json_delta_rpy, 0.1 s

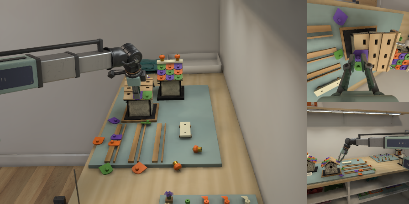R 623 -518 148, 49 0 -87, 87 -1 49, 17. Base. Camera -977 -720 730, 93 8 -36, 6 -100 -5

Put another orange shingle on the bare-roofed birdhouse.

{"arm": {"position": {"x": -10.9, "y": 1.4, "z": 12.6}, "rotation": {"roll": 1.9, "pitch": 1.1, "yaw": -3.5}}}
